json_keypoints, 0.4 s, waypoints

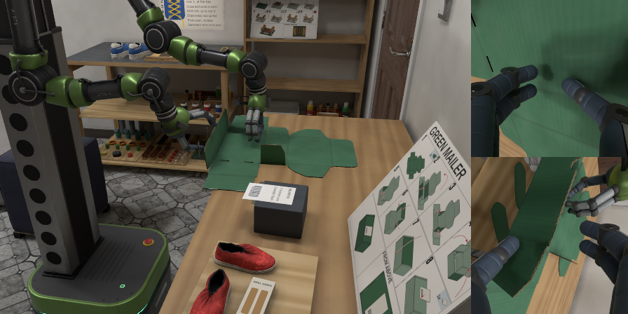R 496 -103 888, 59 59 -55, 36 42 84, 66, tips 0 -42 145, 12 40 146, -12 40 146. L 628 38 829, 0 -49 -87, 19 86 -48, 26, tips 0 22 146, 12 -21 147, -12 -21 147. Base. Camera 795 -1217 1378, -17 88 -44, 98 18 -1
{"right": {"points": [425.2, -174.0, 954.2, 480.6, -120.5, 852.7, 511.1, -84.8, 924.3], "thumb": [0.0, -42.4, 145.5], "index": [11.5, 40.4, 146.4], "middle": [-11.5, 40.4, 146.4]}, "left": {"points": [627.8, 96.4, 934.3, 632.8, 57.8, 818.5, 623.8, 18.2, 840.5], "thumb": [0.0, 22.2, 145.5], "index": [11.5, -21.0, 146.7], "middle": [-11.5, -21.0, 146.7]}, "base": [0.0, 0.0, 0.000]}

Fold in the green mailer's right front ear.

{"right": {"points": [476.7, -217.9, 950.9, 521.6, -155.8, 849.0, 540.9, -111.9, 920.7], "thumb": [0.0, -42.6, 145.3], "index": [11.5, 40.7, 146.4], "middle": [-11.5, 40.7, 146.4]}, "left": {"points": [623.8, 96.5, 922.0, 629.0, 65.6, 801.6, 616.7, 9.2, 833.6], "thumb": [0.0, 41.9, 148.5], "index": [11.5, -21.5, 147.0], "middle": [-11.5, -21.5, 147.0]}, "base": [-0.1, 0.0, 0.000]}
